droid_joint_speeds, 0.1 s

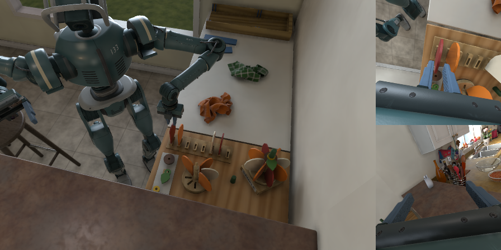R joints 50 127 -24 143 50 -25 -91, 399 -333 1367, 99 7 -9, 6 -99 -15, 110. L joints 78 54 -93 130 -104 84 -149, 332 182 963, 1 -1 -100, 72 69 0, 20. Torso joints 469. Base. Camera 1001 -129 1967, -50 30 -81, 52 85 0

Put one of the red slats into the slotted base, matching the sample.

[0.00, 0.00, 0.00, 0.00, 0.00, 0.00, 0.00, 0.00, -0.28, -0.06, -0.18, -0.16, -0.37, -0.23, -0.02, 0.82, 0.000, 0.000, 0.000, 0.00]
